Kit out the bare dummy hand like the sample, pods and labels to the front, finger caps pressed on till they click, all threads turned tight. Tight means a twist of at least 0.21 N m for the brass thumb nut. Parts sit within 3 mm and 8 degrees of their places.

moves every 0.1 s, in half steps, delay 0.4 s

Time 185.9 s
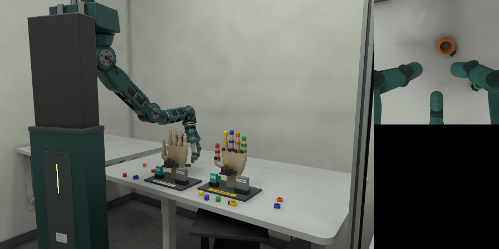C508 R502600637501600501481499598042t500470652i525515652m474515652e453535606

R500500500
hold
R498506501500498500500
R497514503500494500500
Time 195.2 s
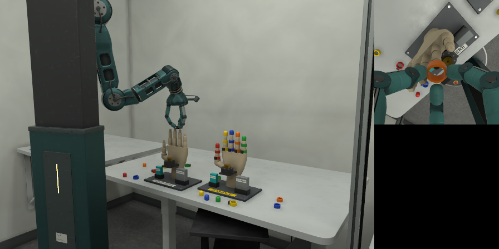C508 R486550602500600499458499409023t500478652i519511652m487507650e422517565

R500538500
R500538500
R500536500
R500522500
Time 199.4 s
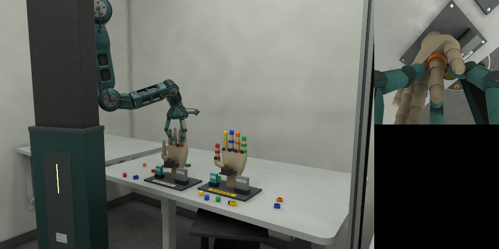C508 R486563602500600499458500409031t500474652i523513652m483510650e418518563

R493488504479460479500t500499500
R495494506477454478500
R498496507478454475500
R501496510478454475500
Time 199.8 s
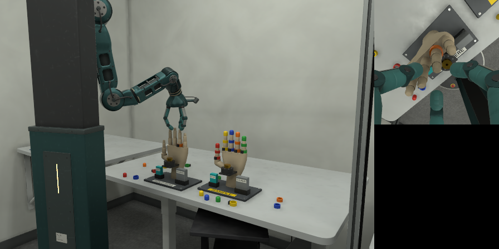C508 R486551602504600497464499407040t500471652i525514652m476514652e420518564

R502496512480452475500
R503494516478450475500
R503494518478446475500
R505492524477442473500
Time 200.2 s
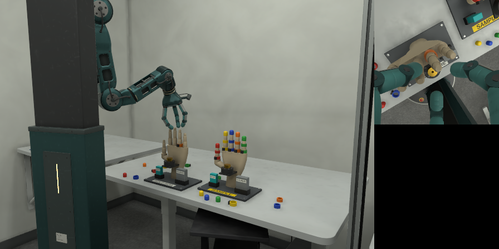C508 R486550603524596486493487401042t500470652i525514652m475515652e418518565

R504494528477440471500
R506494534477440471500
R505494538475440472500
R506496542475438472500
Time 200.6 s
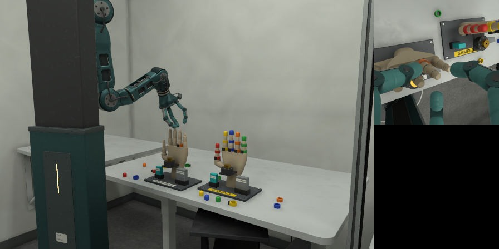C508 R487548606546587484525470408042t500470652i525514652m475515652e415518564

R505500544475436472500
R504502547477436473500
R500502550477436473500
R497506553476436476500
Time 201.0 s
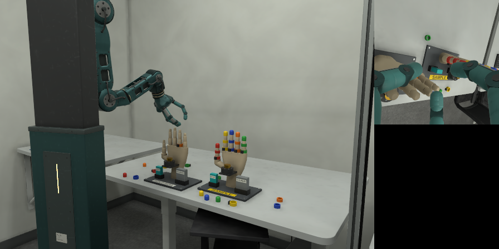C508 R489546614568573495552448432042t500470652i525514652m475515652e413518563

R493508554476436476500
R491510555476436476500
R487512554476436476500
R483514553476436476500
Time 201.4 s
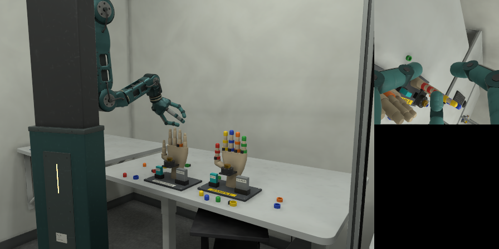C508 R490546624578560518562428469042t500470652i525514652m475515652e412518563

R478516551476434476500
R475516547475434478500
R471514544475436478500
R467516543475436478500
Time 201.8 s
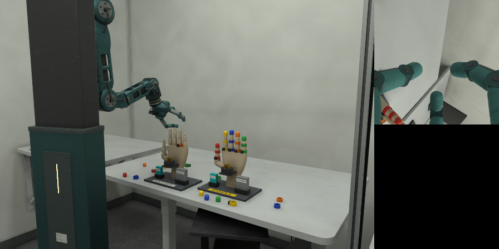C508 R487549636574552543553416510042t500470652i525514652m475515652e413518563

R463516538474436476500
R460516535474436476500
R459518529473436479500
R459520525473436479500
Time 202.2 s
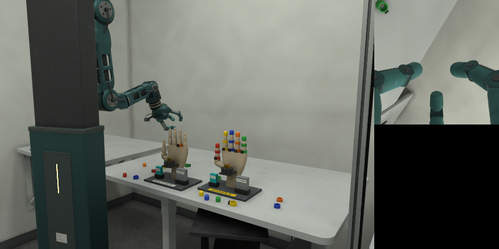C508 R481552646557551565526414544042t500470652i525515652m475515652e413518565

R460520520473436479500
R460524514470436478500
R461526510470436478500
R464530505471436480500
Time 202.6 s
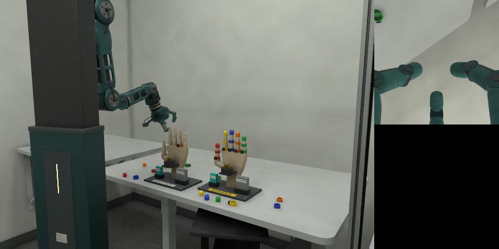C508 R473556653533557575488423563042t500470652i525515652m475515652e414518567

R467532502469438480500
R470536497467438481500
R474540491467438481500
R477542486467438481500
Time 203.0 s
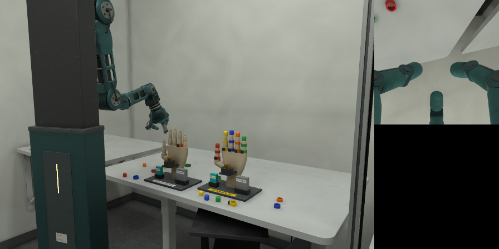C508 R464561656508569572447442562042t500470652i525515652m475515652e415518569

R482546482465438481500
R485548479466440483500
R493548477464440484500
R496550472464438484500
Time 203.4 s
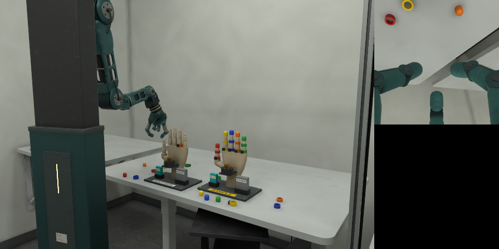C508 R458569654491584554417464542042t500470652i525514652m475515652e417517572

R500550471464438486500
R503548470464440486500
R508548470464440486500
R510548470464438486500
